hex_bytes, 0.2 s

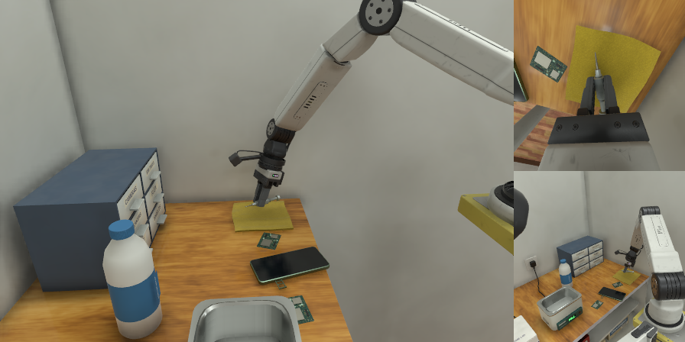R -1 394 753, -29 94 -15, -46 -1 89, 13. Camera 1280, -1 38 92, 100 2 0

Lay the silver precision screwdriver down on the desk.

79586C8EA7ED80F815FE6
